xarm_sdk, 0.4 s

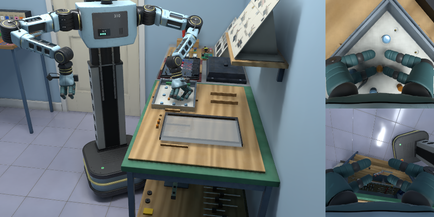R 372 -290 110, -1 -1 -100, -97 26 0, 28, tips 19 -22 109, 19 22 109, -19 23 109, -19 -23 109. L 449 301 26, 39 11 -91, 26 -97 -1, 15, tips 19 16 110, 19 -15 109, -19 -13 107, -19 13 107. Base. Camera 1775 -388 777, -81 35 -47, 38 92 2
right.set_servo_cartesian([372.5, -289.7, 110.4, 179.8, -0.9, -104.9])
right.set_gripper_position(217)
right.move_thumb(18.6, -22.3, 109.2)
right.move_index(18.6, 22.4, 109.1)
right.move_middle(-18.6, 22.7, 108.9)
right.move_ring(-18.6, -22.7, 109.0)
left.set_servo_cartesian([448.6, 300.7, 25.6, -179.6, -24.1, 14.7])
left.set_gripper_position(113)
left.move_thumb(18.5, 15.7, 109.6)
left.move_index(18.6, -15.4, 109.3)
left.move_middle(-18.6, -13.4, 106.7)
left.move_ring(-18.6, 13.4, 107.2)
base.move(0.0, 0.0, 0.0)

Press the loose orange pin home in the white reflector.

right.set_servo_cartesian([372.3, -289.5, 110.4, 179.9, -0.8, -104.9])
right.move_thumb(18.6, -22.3, 109.1)
right.move_index(18.6, 22.1, 108.9)
right.move_middle(-18.6, 23.3, 109.5)
right.move_ring(-18.6, -22.6, 109.0)
left.set_servo_cartesian([449.1, 300.6, 29.7, -179.8, -24.0, 14.8])
left.move_thumb(18.5, 15.8, 109.6)
left.move_index(18.6, -15.5, 109.2)
left.move_middle(-18.6, -14.9, 108.3)
left.move_ring(-18.6, 15.0, 108.7)
